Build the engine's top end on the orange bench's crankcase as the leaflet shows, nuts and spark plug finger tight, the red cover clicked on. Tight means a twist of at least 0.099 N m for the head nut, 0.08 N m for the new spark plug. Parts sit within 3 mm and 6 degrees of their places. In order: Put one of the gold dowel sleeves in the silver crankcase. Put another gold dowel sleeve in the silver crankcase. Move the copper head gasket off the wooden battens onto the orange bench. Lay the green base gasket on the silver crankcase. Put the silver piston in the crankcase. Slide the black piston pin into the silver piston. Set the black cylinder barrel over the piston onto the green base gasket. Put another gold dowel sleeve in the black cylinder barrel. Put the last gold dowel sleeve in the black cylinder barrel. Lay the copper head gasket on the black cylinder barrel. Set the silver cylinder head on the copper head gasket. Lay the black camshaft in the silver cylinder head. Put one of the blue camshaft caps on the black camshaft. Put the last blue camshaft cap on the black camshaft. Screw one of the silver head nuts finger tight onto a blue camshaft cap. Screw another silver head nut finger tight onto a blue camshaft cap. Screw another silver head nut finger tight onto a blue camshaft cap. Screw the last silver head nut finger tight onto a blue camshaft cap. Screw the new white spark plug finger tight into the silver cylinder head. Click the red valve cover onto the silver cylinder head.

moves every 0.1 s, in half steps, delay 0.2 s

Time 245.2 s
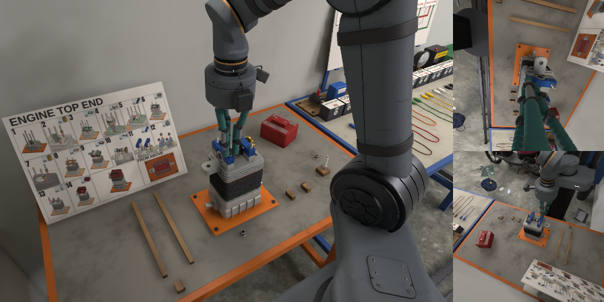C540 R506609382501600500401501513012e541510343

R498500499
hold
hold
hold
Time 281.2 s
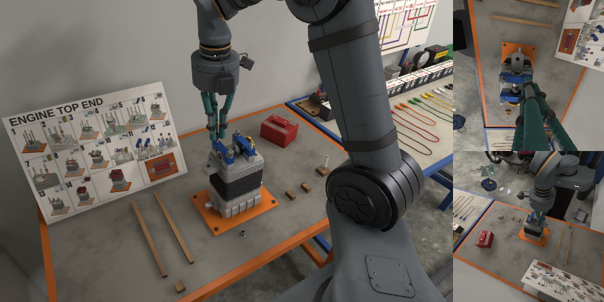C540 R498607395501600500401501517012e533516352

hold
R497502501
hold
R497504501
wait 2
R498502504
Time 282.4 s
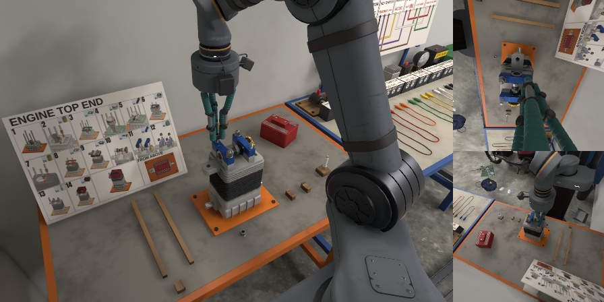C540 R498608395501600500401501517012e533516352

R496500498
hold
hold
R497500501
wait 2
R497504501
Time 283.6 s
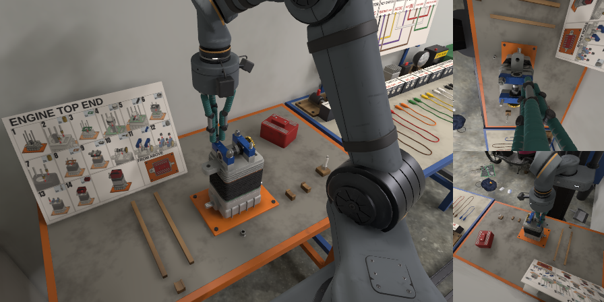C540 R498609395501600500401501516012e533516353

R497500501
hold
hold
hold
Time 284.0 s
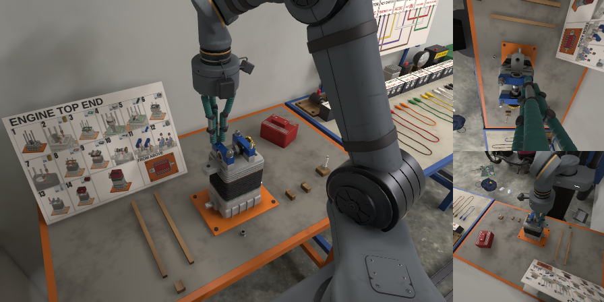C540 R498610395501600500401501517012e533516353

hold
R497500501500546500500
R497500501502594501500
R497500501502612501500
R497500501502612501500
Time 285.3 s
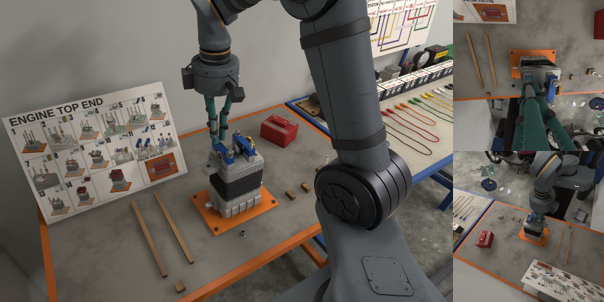C540 R498610395501600500538499592012e531515352

R497500501502612501500e500500500
R497500501502612501500
R497500501502614501500
R497500501502614501500
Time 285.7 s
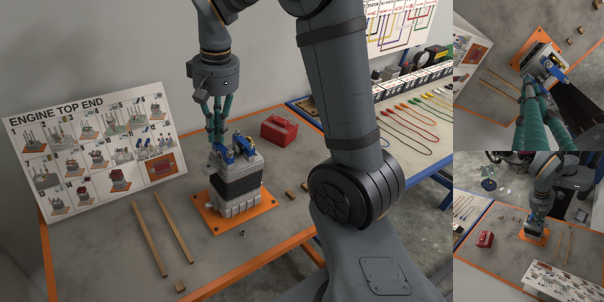C540 R498610395501600500594499533012e530514352

R497500501503612499500
R497500501503612499500
R497500501502612501500
R497500501502612501500
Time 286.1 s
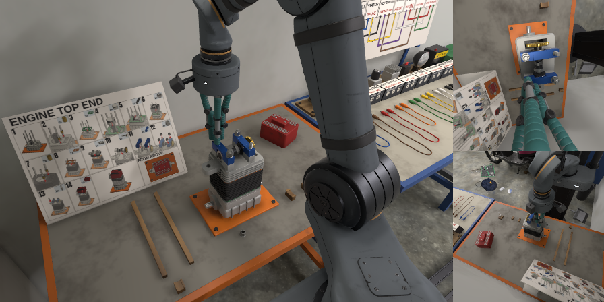C540 R498610395501600500587499451012e529514351

R497500501503612499500
R497500501503612499500
R497500501502612501500
R497500501502612501500e494500498
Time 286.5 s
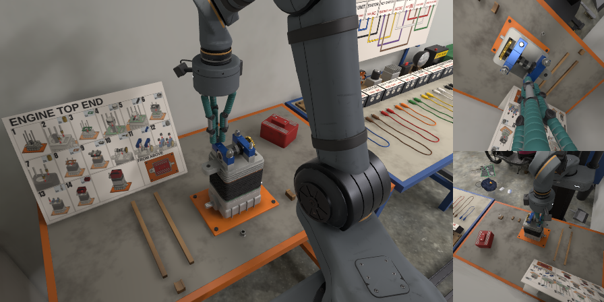C540 R498610395501600500522500402012e527513350

R497500501501612498500
R497500501500604500500
R497500501502566501500
hold
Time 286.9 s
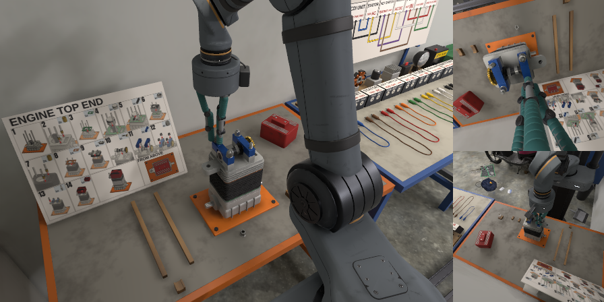C540 R498610395501600500442500418012e525513349

R497500501500504500500
hold
hold
R500500500500500500500
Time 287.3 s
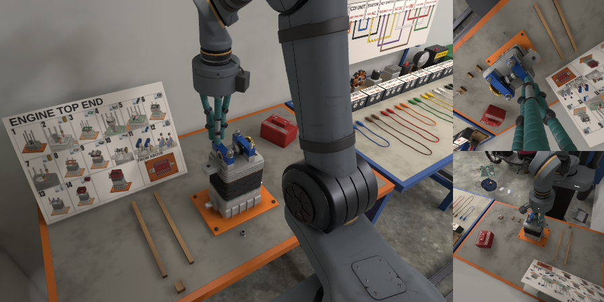C540 R498610395501600500421500439012e525512349

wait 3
R498500499500500500514
R498500499500500500511
hold
hold
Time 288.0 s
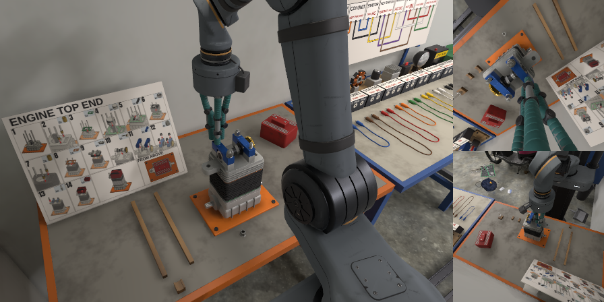C540 R498610395501600500420501440012e525512349

R502500501500496500500
R501500503500458500500
R499500502500412500500
R498500499500390500500
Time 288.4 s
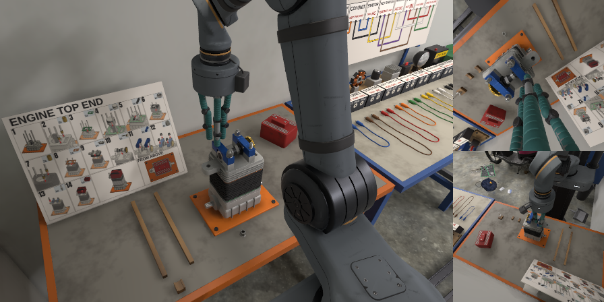C540 R498610395501600500420501439023e525512349

R498500499500384500500
R500500500500382500500
R500500500497384501500
R500500500497384501500
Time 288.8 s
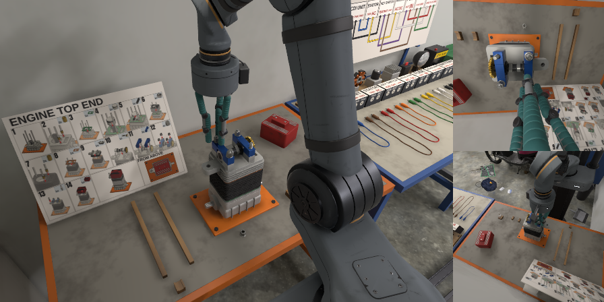C540 R498610395501600501483501401023e526513349

R500500500499384502500
R500500500499384502500
R500500500500382500500
R499500502500382500500
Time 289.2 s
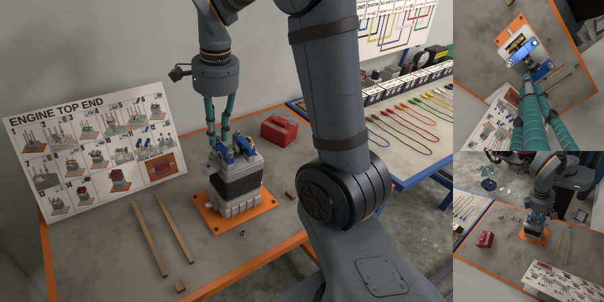C540 R498610395500600500564500424023e528513350

R500500500497384501500
R500500500497384501500
R500500500499384502500
R500500500500384500500
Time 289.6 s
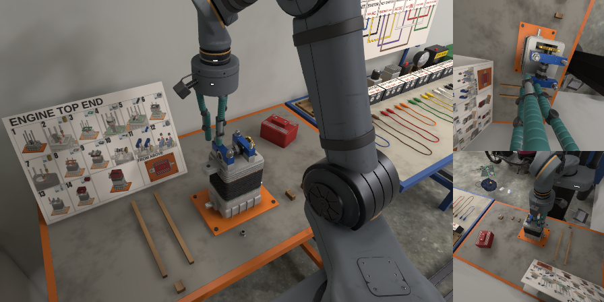C540 R497610395500600500599500490023e529514351

R500500500500384500500
R500500500498384499500
R500500500498384499500
R500502500499382502500
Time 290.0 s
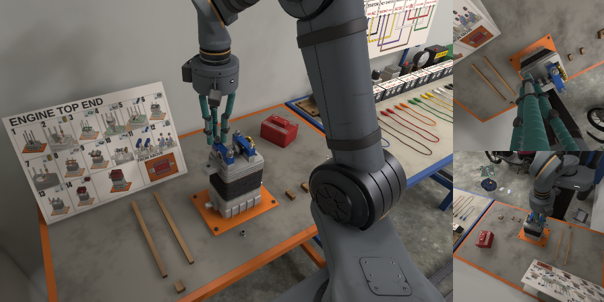C540 R498610395500600500564500577023e530515352

R500502500499382502500
R502500501498384499500
R500500500498384499500
R500500500500384500500
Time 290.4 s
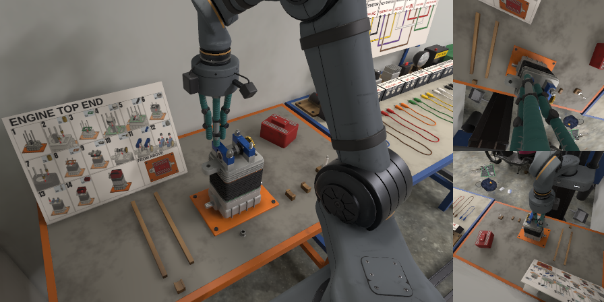C540 R498610395500600500482500598023e531515352

R500500500500386500500
R502498501500422500500e507506503
R500500500500468500500
hold
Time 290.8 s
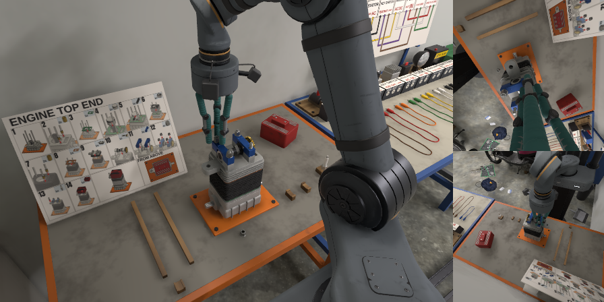C540 R498610395501600500414501550023e532516353

hold
R498500499500502500477
R500500500
hold
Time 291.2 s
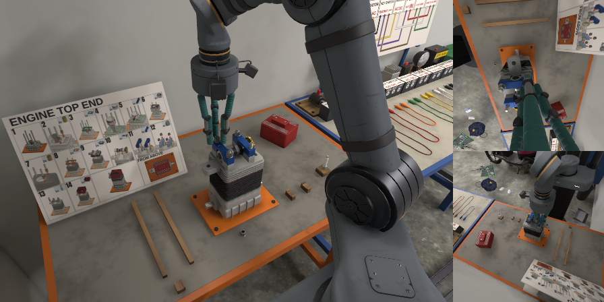C540 R498610395501600500407501537023e532517353

hold
hold
hold
hold
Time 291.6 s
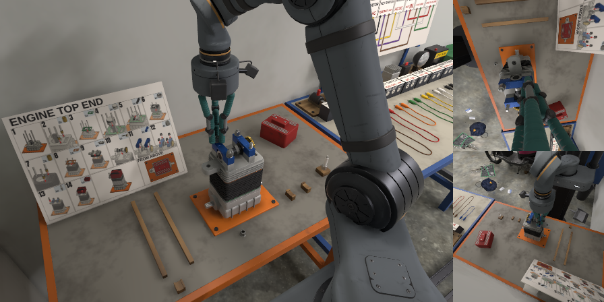C540 R498610395501600500408501538012e532517353

hold
hold
hold
R497498501500548500500
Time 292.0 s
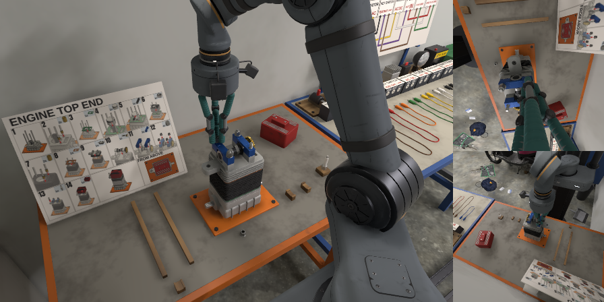C540 R498610395502600500408501538012e532517353

R497498501502596501500
R497498501502616501500
R497498501502616501500
R497498501502616501500
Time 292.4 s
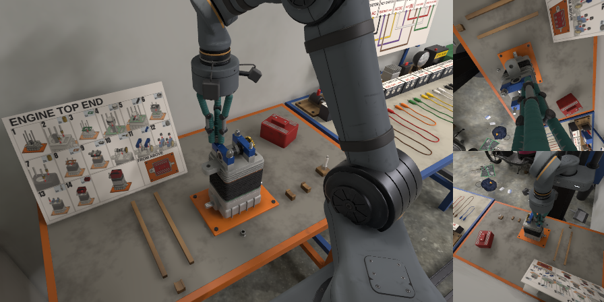C540 R498610395501600500426501567012e532516353

R497498501503618499500
R497498501503618499500
R497498501503616499500
R497500501503616499500
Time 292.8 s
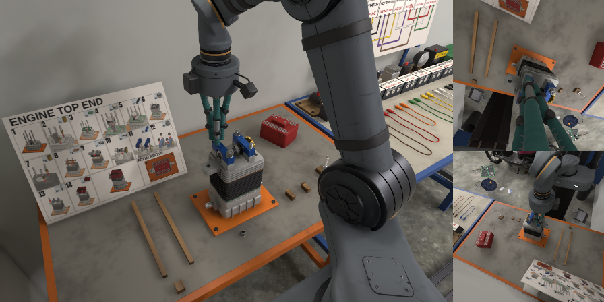C540 R498610395501600500504500600012e531515353

R497500501503616499500
R497500501504618500500
R497500501504618500500
R497500501503616499500e498500499
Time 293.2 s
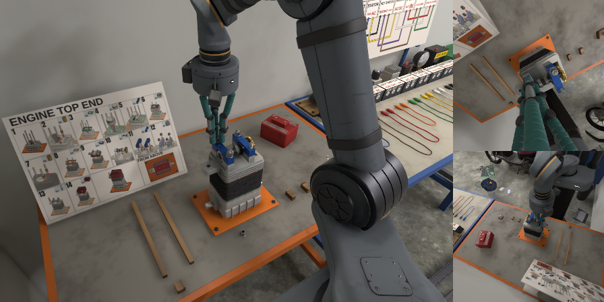C540 R498610395502600499579499562012e530515352

R497500501502616501500
R497500501502616501500
R497500501503616499500
R497500501503616499500
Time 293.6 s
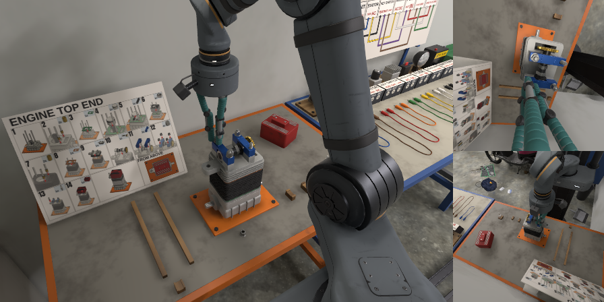C540 R498610395502600500599498490012e529514352

R497500501503616499500
R497500501503618499500
R497500501503618499500
R497500501503616499500
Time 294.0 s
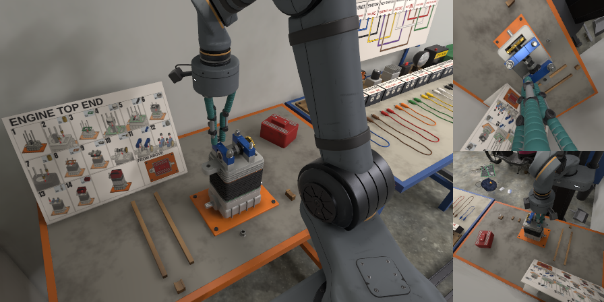C540 R498610395501600499547499412012e527514351

R497500501503616499500
R497500501503616499500
R497500501503608499500e493500497
R497500501501568498500
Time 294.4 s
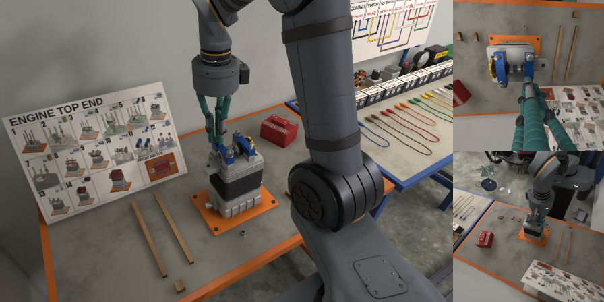C540 R498610395501600499462500407012e526513350

hold
R497498501500504500500
hold
hold
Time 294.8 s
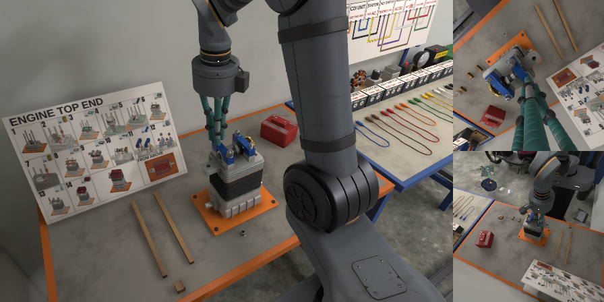C540 R498610395501600499421500439011e525513349

R497498501500498500514
R497498501500498500511
hold
hold
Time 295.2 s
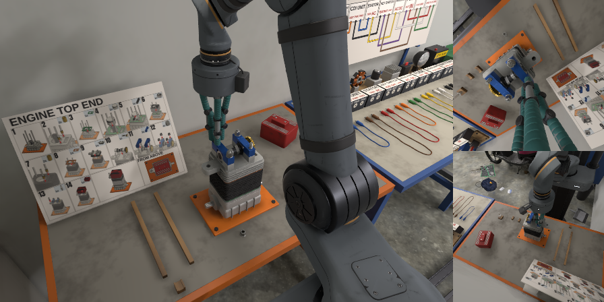C540 R498610395501600499421500439012e525513349

R500502500500492500500
R500502500500452500500
R500500500500408500500
R500500500499386502500
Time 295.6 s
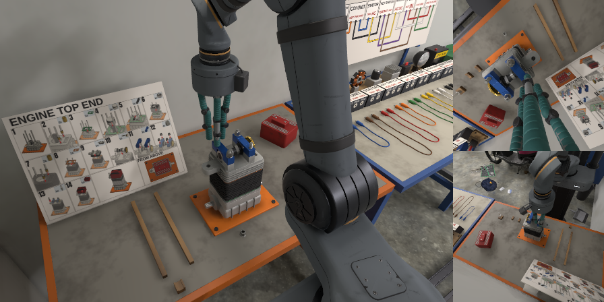C540 R498610395501600500422500437023e525513349

R500500500497384501500
R500500500497384501500
R500500500499382502500
R500500500499382502500
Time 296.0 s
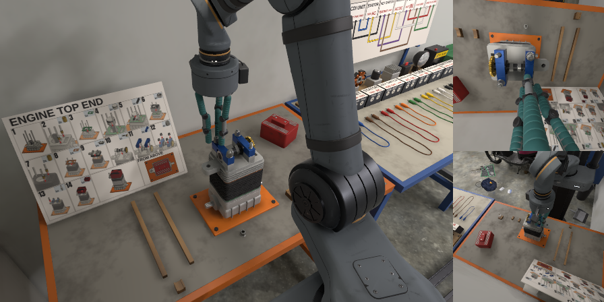C540 R498610395501600500487500401023e526513350

R501500498499384502500
R500500500497384501500
R500500500497384501500
R500500500497384501500
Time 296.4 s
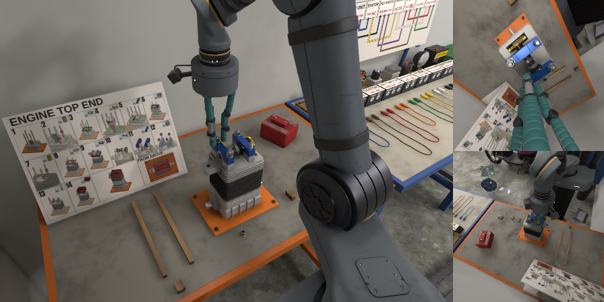C540 R498610395501600500560499420023e528514351

R500500500499384502500
R500500500499384502500
R500500500497382501500
R502500501497382501500
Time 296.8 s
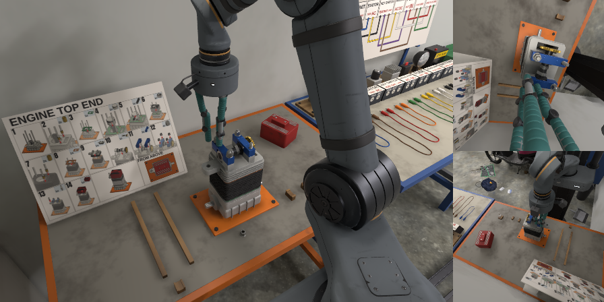C540 R498610395501600499600499505023e529514352

R500500500497384501500
R500500500497384501500
R500500500499384502500
R500500500499384502500e509508504
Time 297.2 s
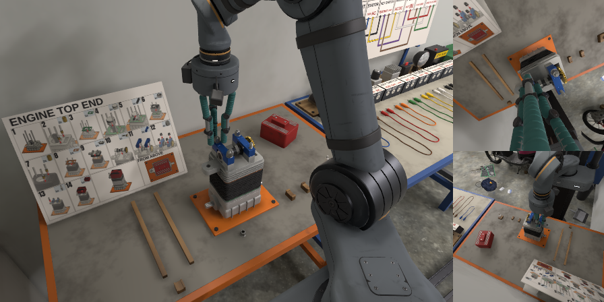C540 R498610395501600499560500580023e530515353

R500500500499384502500
R502500501497384501500
R500500500498384499500
R498500499500382500500
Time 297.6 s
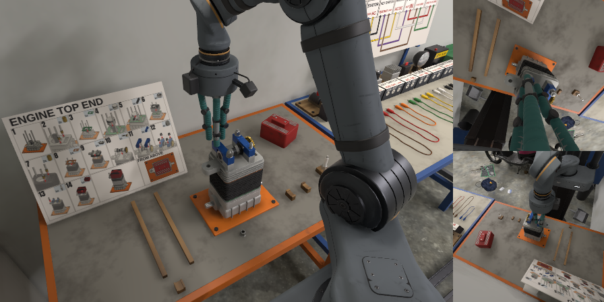C540 R498610395501600499478501598023e532516353

R500500500499390502500
R502500501499432502500
R500500500500476500500
hold
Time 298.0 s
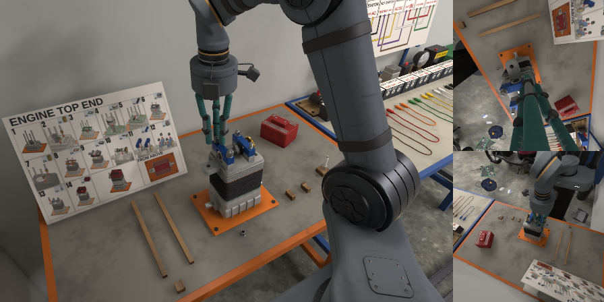C540 R498610395502600499412502547023e532517353

R498500499
R500500500500500500477
hold
hold
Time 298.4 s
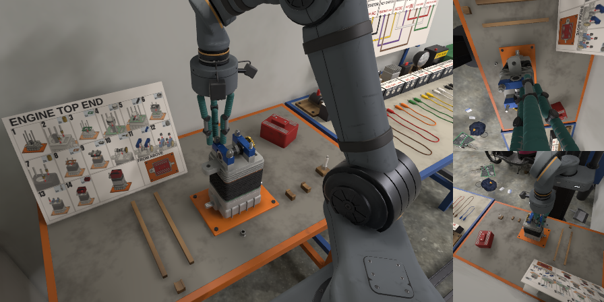C540 R498610395502600499407502537023e532517353

hold
hold
hold
hold
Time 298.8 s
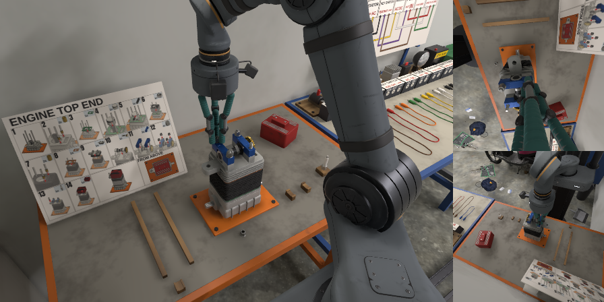C540 R498610395502600499407502537013e532517353

hold
hold
hold
R497500501500550500500
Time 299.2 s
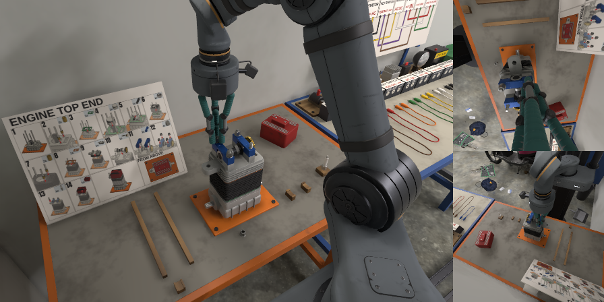C540 R498610395502600499407502537012e532517353

R497500501502598501500
R497500501503616499500
R497500501503618499500
R497500501501618498500
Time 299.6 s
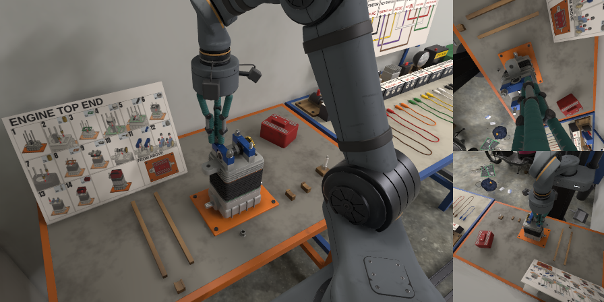C540 R498610395501600499426502567012e532516353

R497500501501618498500
R497500501503618499500
R497500501503618499500e502500501
R497500501503618499500
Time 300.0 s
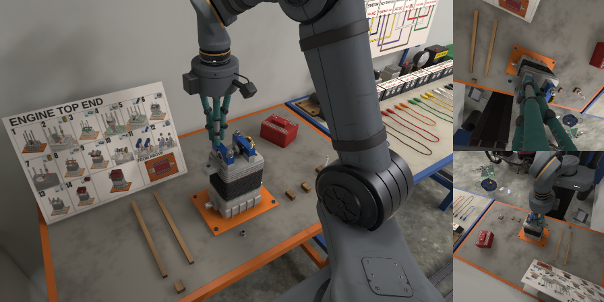C540 R498610395502600499503501600012e531516353

R497500501502618501500
R497500501503618499500
R497500501503616499500
R497500501503618499500
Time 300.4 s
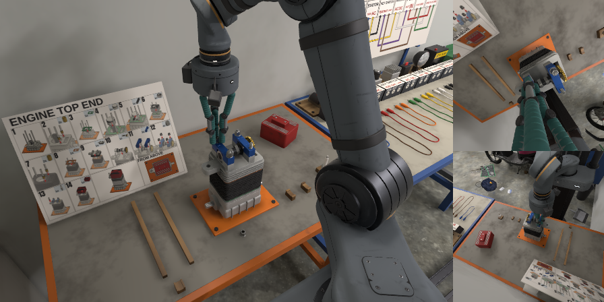C540 R498610395501600499579500561012e531515353

R497500501503618499500
R497500501503616499500
R497500501503616497500
R497500501503618497500
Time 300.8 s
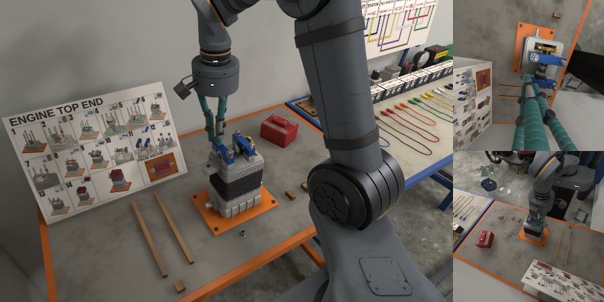C540 R498610395501600499598499478012e529515352

R497500501503618499500
R497500501503616499500
R497500501503616499500
R497500501503618499500
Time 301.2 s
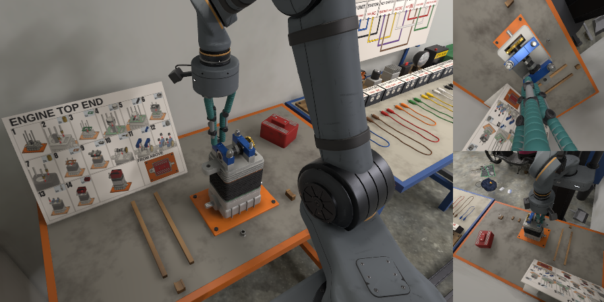C540 R498610395501600499546499411012e527514351

R497500501503618499500e493500497
R497500501502616496500
R497500501502608496500
R497500501501568498500
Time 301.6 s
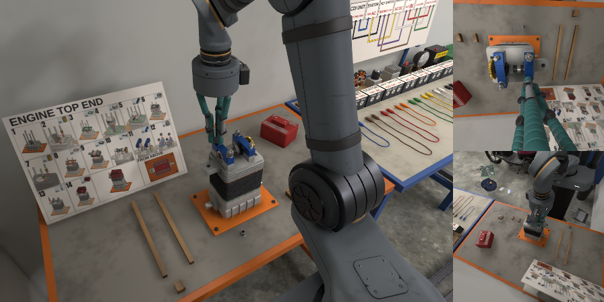C540 R498611395501600499461500408012e526513350

R497500501502526501500
hold
hold
R497500501500498500514
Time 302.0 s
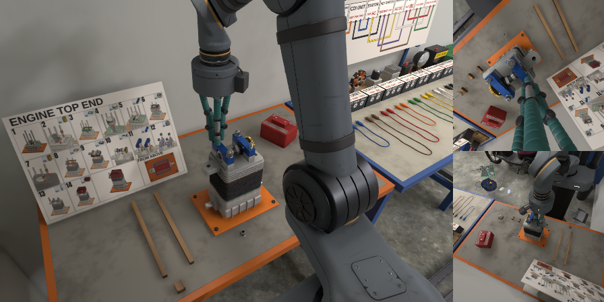C540 R498611395501600499420501440012e524513350

R497500501500498500511
hold
hold
R500500500500492500500
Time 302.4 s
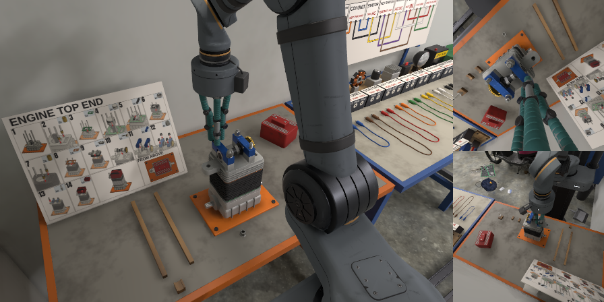C540 R498610395501600499420501440017e524513350

R500500500500454500500
R500500500498412499500
R500500500497392501500
R502500501499388502500
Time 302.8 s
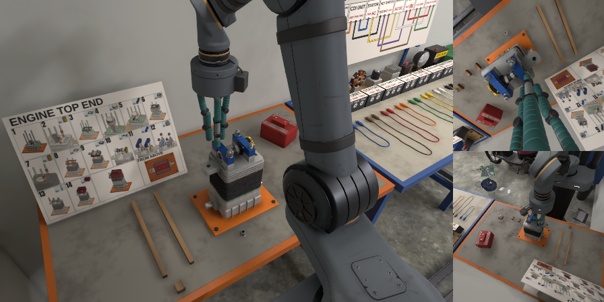C540 R498611395501600499424501435023e525513350

R501500498499388502500
R501500498499388502500
R500500500499388502500
R499500502497388501500
